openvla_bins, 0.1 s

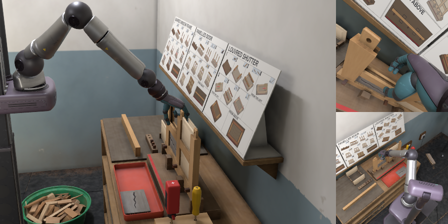R 31 39 1688, 4 93 36, 97 -12 20, 42, tips 15 18 124, 24 75 125, 6 76 125, -10 40 66, -22 39 60. Camera 1653, 3 -94 -35

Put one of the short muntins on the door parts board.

128 132 130 128 128 128 98 128 131 128 128 126 128 128 125 128 128 128 128 128 128 128
